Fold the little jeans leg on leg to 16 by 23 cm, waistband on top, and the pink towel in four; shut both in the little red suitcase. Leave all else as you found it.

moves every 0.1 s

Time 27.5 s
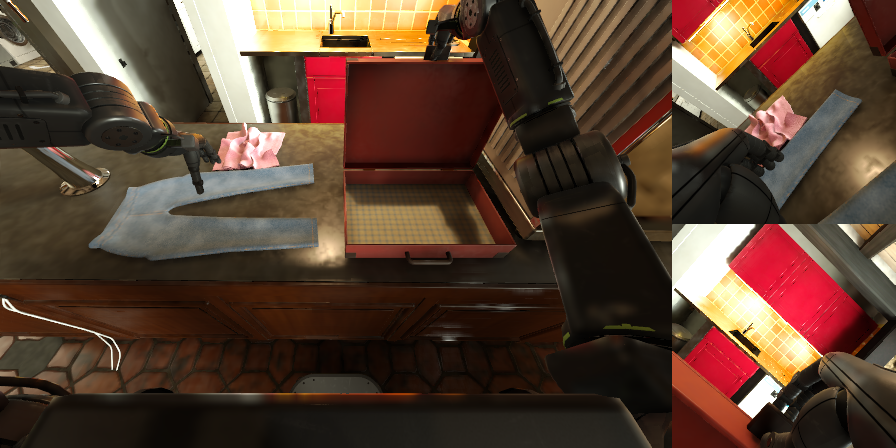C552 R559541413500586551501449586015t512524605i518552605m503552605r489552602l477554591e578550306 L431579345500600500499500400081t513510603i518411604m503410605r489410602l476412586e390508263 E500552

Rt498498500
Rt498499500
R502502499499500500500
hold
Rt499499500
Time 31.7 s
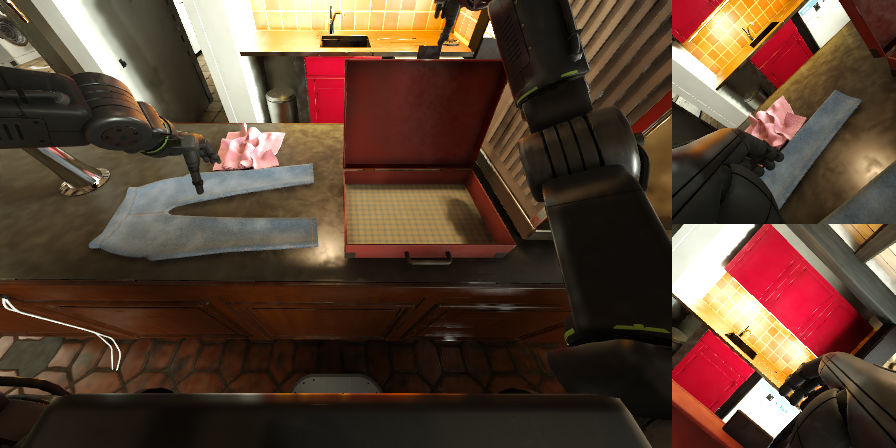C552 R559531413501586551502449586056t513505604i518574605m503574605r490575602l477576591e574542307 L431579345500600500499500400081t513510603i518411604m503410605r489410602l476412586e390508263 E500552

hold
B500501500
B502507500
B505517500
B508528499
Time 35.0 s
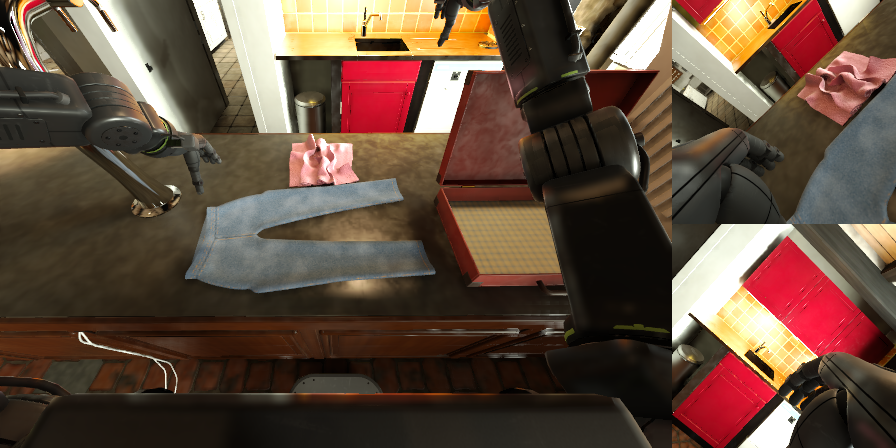C552 R559531413501586551501449586057t513504604i518574605m503574605r490575602l477576591e574543307 L431579345500600500499500400081t513510603i518411604m503410605r489410602l476412586e390508263 E500552

B503510500
B503510500
B503511500
B503511500
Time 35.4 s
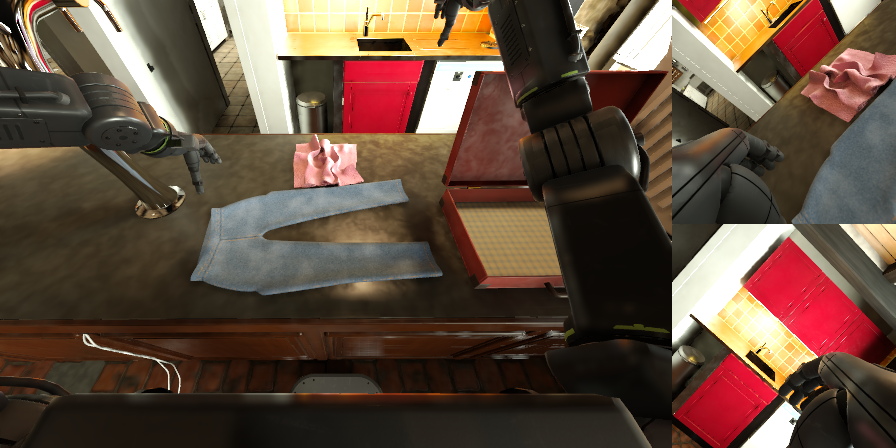C552 R559531413501586551501449586057t513504604i518574605m503574605r490575602l477576591e574543306 L431579345500600500499500400081t513510603i518411604m503410605r489410602l476412586e390508263 E500552

B503511499
B503511499
B503511500
B502510500
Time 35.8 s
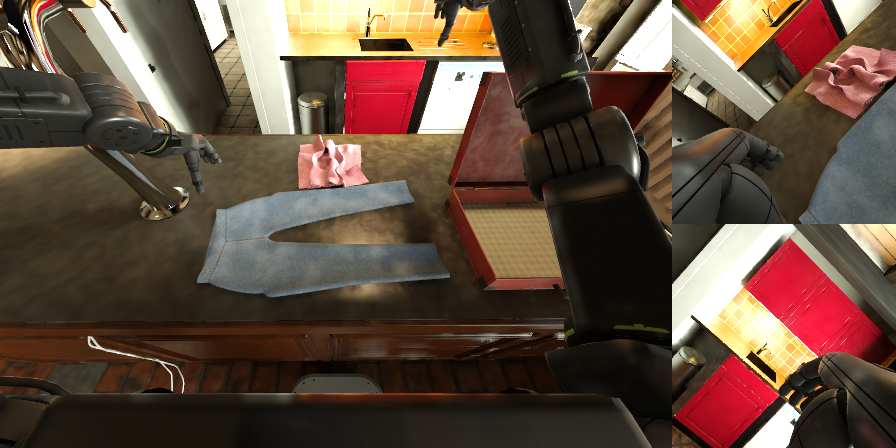C552 R559531413501586551501449586057t513504604i518574605m503574605r490575602l477576591e574543307 L431579345500600500499500400081t513510603i518411604m503410605r489410602l476412586e389508263 E500552

B502510500
B503510500
B503509500
B502508500
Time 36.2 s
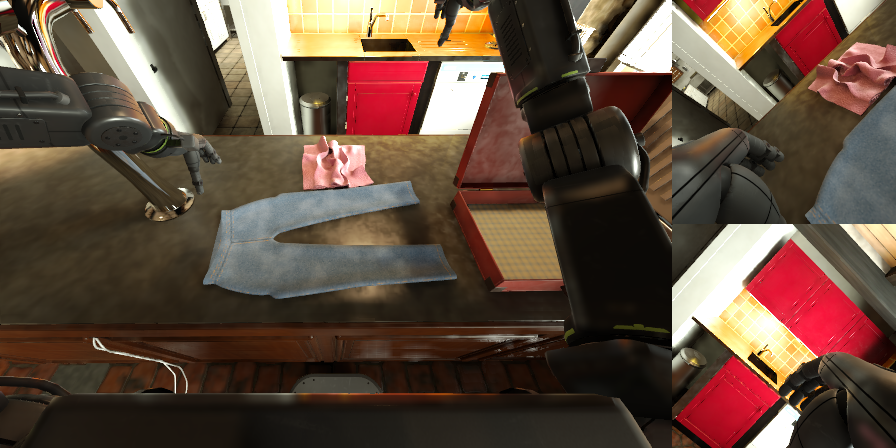C552 R559531413501586551501449586057t513504604i518574605m503574605r490575602l477576591e574543307 L431579345500600500499500400081t513510603i518411604m503410605r489410602l476412586e390508263 E500552

B502508500
B502507499
B502506499
B501505500
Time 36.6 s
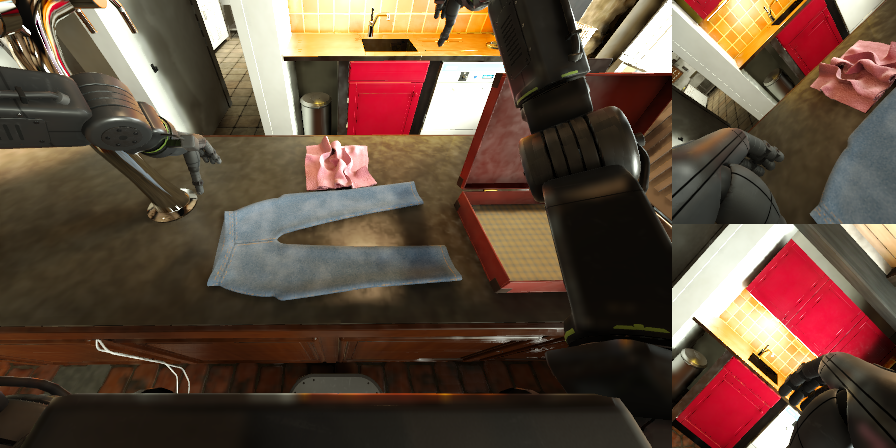C552 R559531413501586551501449586057t513504604i518574605m503574605r490575602l477576591e575543307 L431579345500600500499500400081t513510603i518411604m503410605r489410602l476412586e390508263 E500552

B501505500
B501504500
B501503500
hold
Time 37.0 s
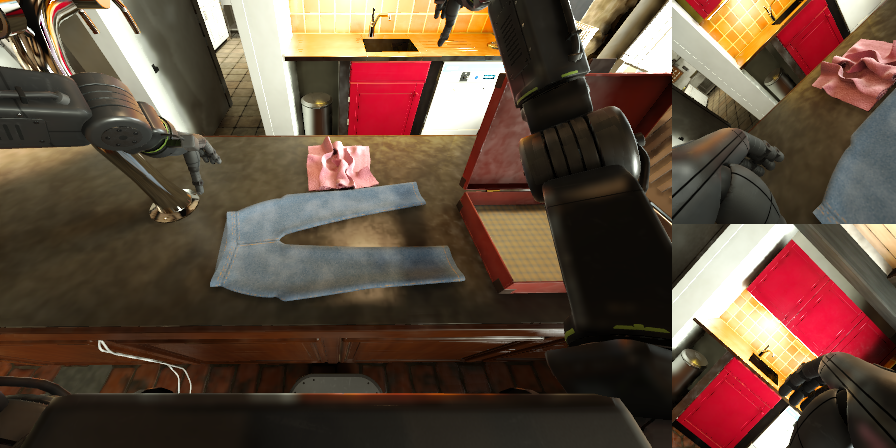C552 R559531413501586551501449586057t513504604i518574605m503574605r490575602l477576591e574543307 L431579345500600500499500400081t513510603i518411604m503410605r489410602l476412586e390508263 E500552

B500501500
hold
hold
hold
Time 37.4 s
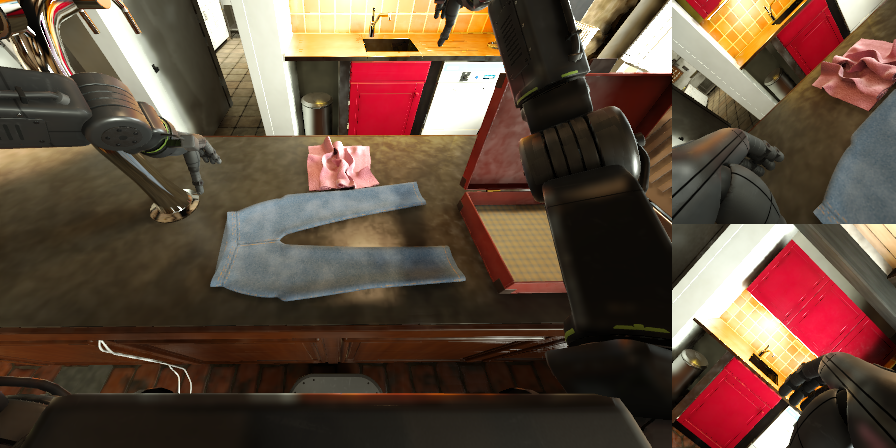C552 R559531413501586551501449586057t513504604i518574605m503574605r490575602l477576591e574543307 L431579345500600500499500400081t513510603i518411604m503410605r489410602l476412586e390508263 E500552

hold
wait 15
L499499499
L491497499501498500500
L477495498502494501500
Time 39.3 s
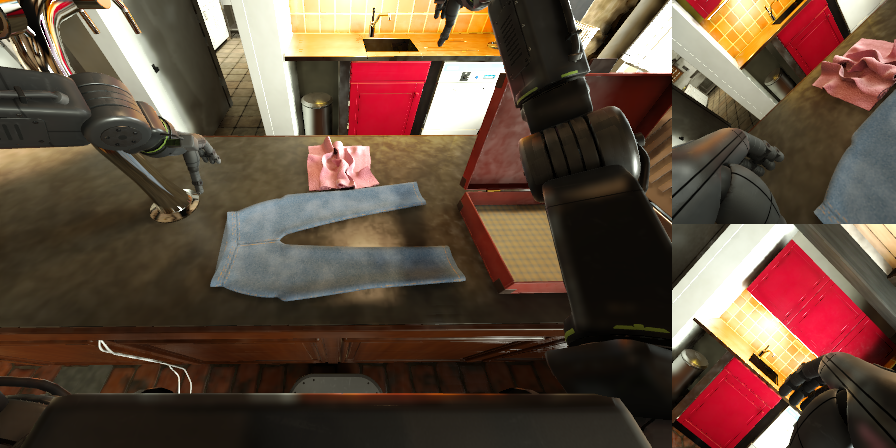C552 R559531413501586551501449586057t513504604i518574605m503574605r490575602l477576591e574543306 L430579345500600500500500400081t513510603i518411604m503410605r489410602l476412586e390508262 E500552

L460492496503490501500
L444491493504485500500e482511473
L432493489505482499500
L425499485505479498500
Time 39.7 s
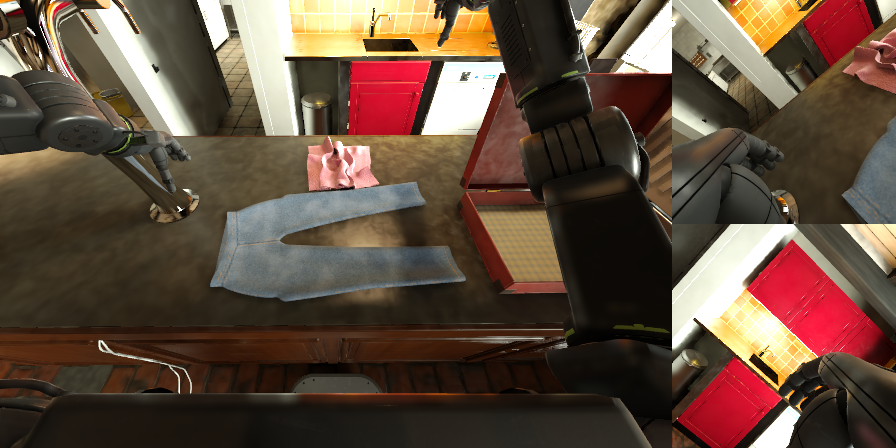C552 R559531413500586551501449586057t513504604i518574605m503574605r490575602l477576591e574543306 L413576344500600504515504401081t513510603i518411604m503410605r489410602l476412586e383513253 E500552

L424509480503479497500
L431521478502479495500e475547466
L444535479500481493500e477558472
L463546484498484491500e481567483
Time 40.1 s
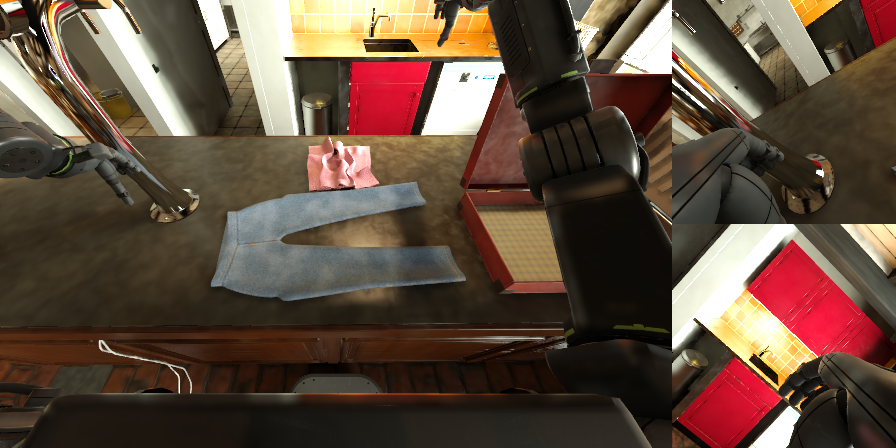C552 R559531413501586551501449586057t513504604i518574605m503574605r490575602l477576591e574543307 L389582338506599509539506408081t513510603i518411604m503410605r489410602l476412586e374528240 E500552

L486555492496489491500e487572500
L511557503495495491500e494575514
L535555515495501493500e501575530
L553547525495506495500e509566543
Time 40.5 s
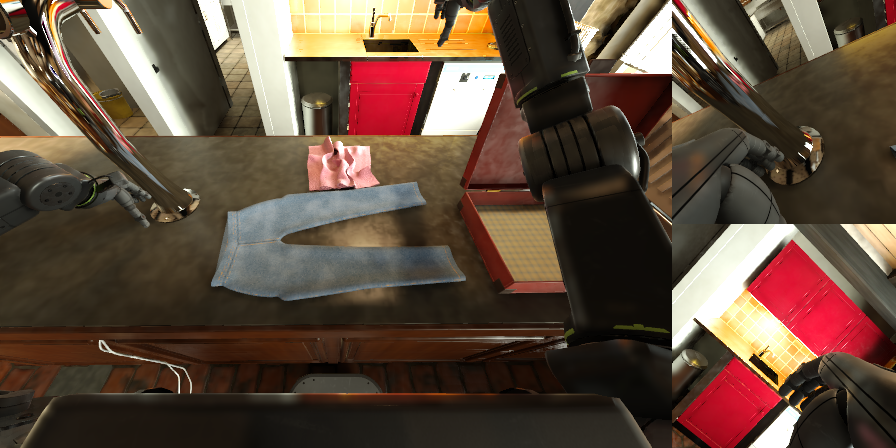C552 R559531413501586551501449586057t513504604i518574605m503574605r490575602l477576591e575543307 L389601338516599504547496412081t513510603i518411604m503410605r489410602l476412586e371552242 E500552

L567534533496510499500e516552554
L574521535497513503500e521536560
L575509534499514506500e524524559
L570499531501515508500e526512557
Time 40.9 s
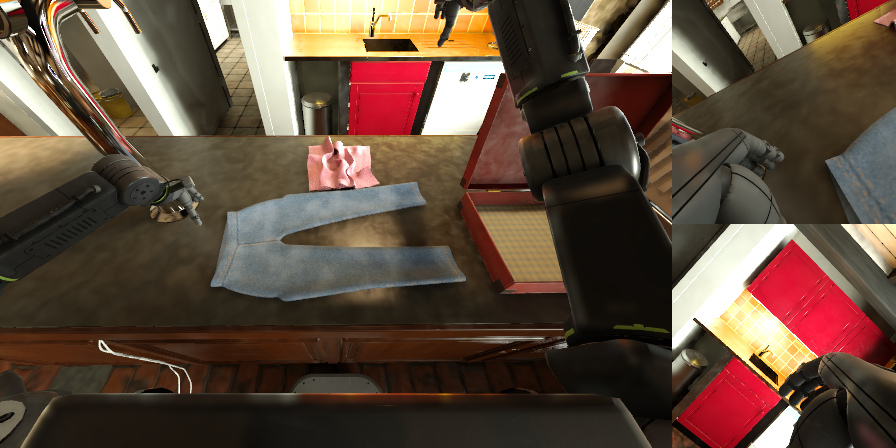C552 R559531413501586551501449586057t513504604i518574605m503574605r490575602l477576591e574543306 L412611349515599497535492407081t513510603i518411604m503410605r489410602l476412586e377567261 E500552

L562492527502514509500e526503551
L552489521503512510500e524496544
L541489516503509509500e520495534
L529491510503507507500e515495524
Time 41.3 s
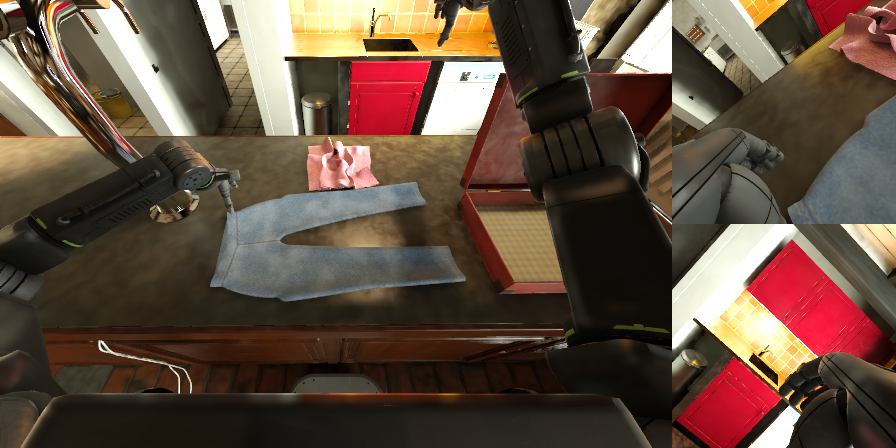C552 R559531412501586551501449586057t513504604i518574605m503574605r490575602l477576591e574543306 L429609357505600498522497403081t513510603i518411604m503410605r489410602l476412586e385567276 E500552

L517493505502504504500
hold
L502498500
hold
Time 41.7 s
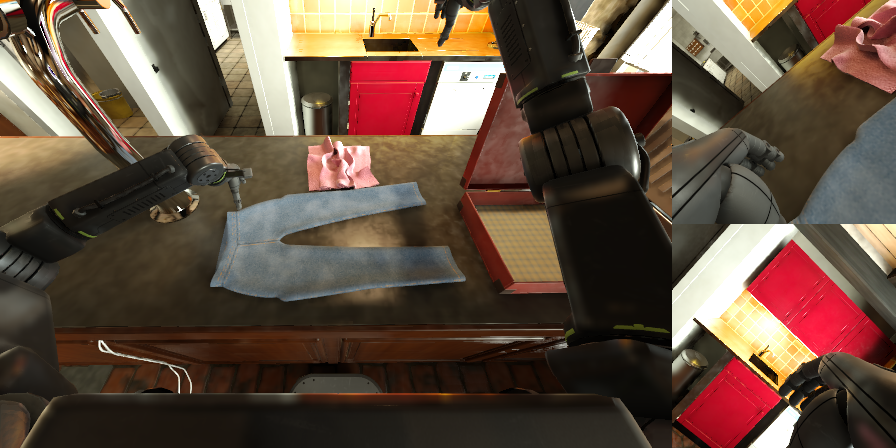C552 R559531412501586551501449586057t513504604i518574605m503574605r490575602l477576591e574543306 L435607359500600500518500402081t513510603i518411604m503410605r489410602l476412586e387566279 E500552

hold
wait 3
L500498497
hold
hold
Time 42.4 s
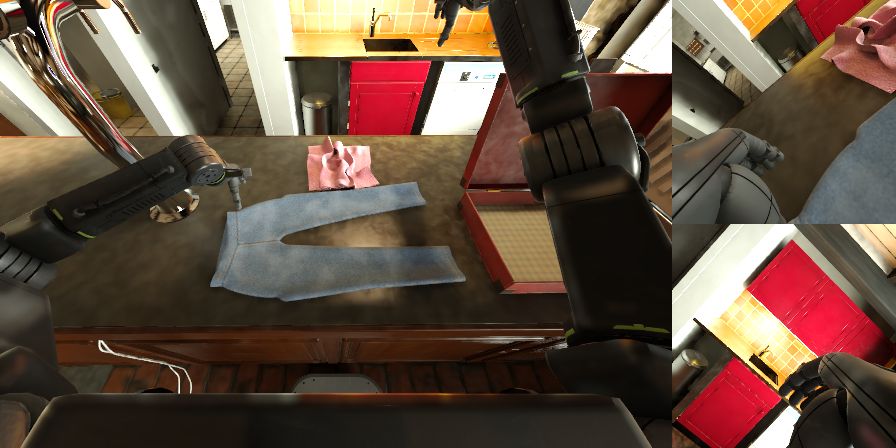C552 R559531412501586551501449586057t513504604i518574605m503574605r490575602l477576591e574543306 L435607359500600500518500402081t513510603i518411604m503410605r489410602l476412586e387566279 E500552

hold
R501507494498500500500t500502500i500498500m500499500r500499500l500499500 L500501500t500499500i500501500m500501500r500501500l500501500
R501516489496499500500t500506500i500494500m500495500r500495500l500495500 L499502502t500494501i500506501m500507500r500507500l500505503
R502529483494498500500t500506500 L498504505500499500500t500489501i500512501m500512500r500512500l500508504
R503537479492497500500m500495500r500495500l499496500 L496506507500498500500t500485501i500514501m500512500r500512500
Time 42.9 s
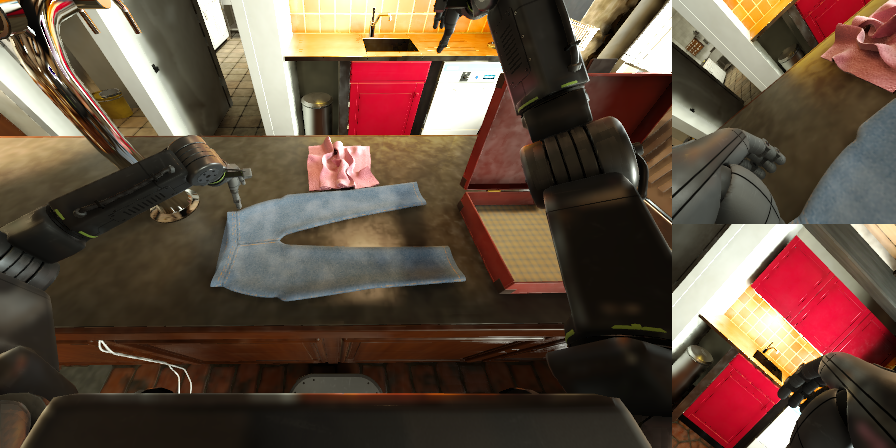C552 R559536410500588548501452588048t513509604i518569605m503570605r490571602l478571592e578547306 L434608360500600500518500402075t513505604i518417605m503417605r490417602l476416588e388566280 E500552

R504544478490497499500t500511500i499495500 L496507507500497500500t500487500i500512500m500512500r500512500l501507503
R503546478490496499500t500501500i500499500 L496508507t500489500i500510500m500511500r500511500l501508502
R502546479489496499500 L496508507500498500500t500489500i500505500m500504500r500507500l500509502
R502546480489496500500i500502500 L495509506500498501500t500497500i500501500m500501500r500501500l500504501
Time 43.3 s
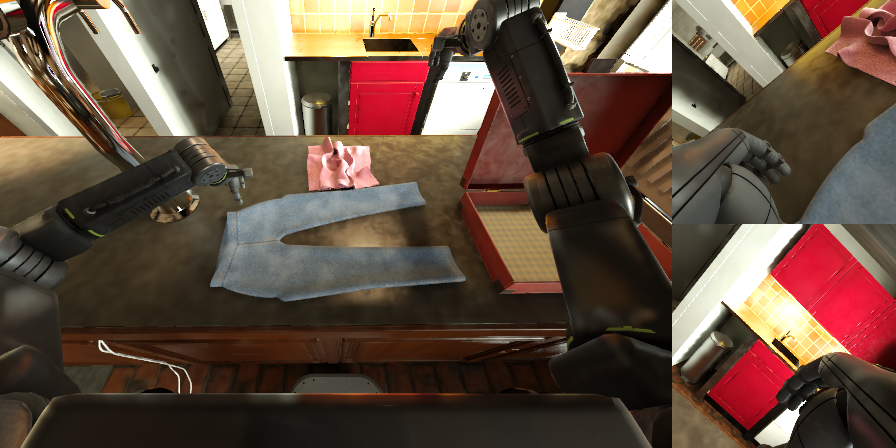C552 R560551403500592538497462592042t513513604i518567605m503568605r490568602l477570592e584557303 L433611363500600499521499402047t513490605i518431606m503430605r490430602l477427592e389567281 E500552

R502547482489497500500 L495509506501497501500t500496500i500503500m500502500r500502500l500503500
R502547484489497500500 L496509505501497500500t501482497i500511499m500507499l500502500
R502548486489497499500 L497509504t500501500i500501500m500502500r500502500l500501500
R502547488489496499500e505514494 L498509504500498500500m500501500l500501500
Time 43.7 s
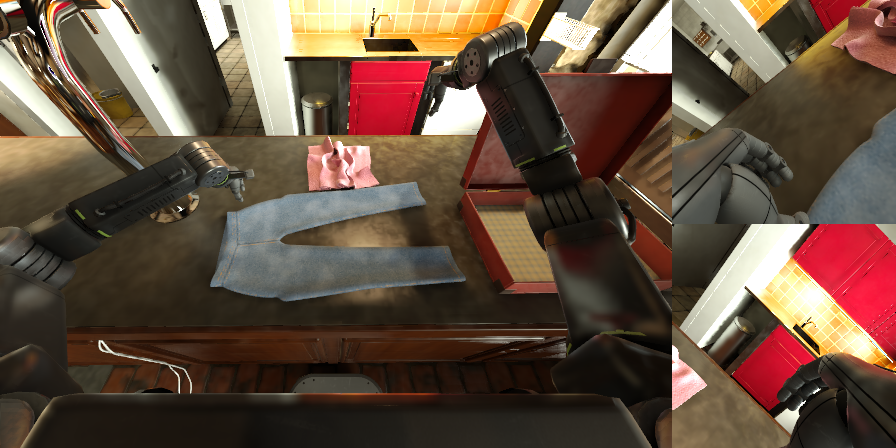C552 R560568397499597526493474596044t513511604i518568605m503568605r490568602l477570592e588565300 L431614365500600500524500403030t513478604i518438605m503434605r490432602l477430592e390569282 E500552

R502548490490496499500 L498509503500498500500
R502547492490497500500 L498509503500498500500
R502548495491498500500 L498510502
R501548497492498500500 L498510502
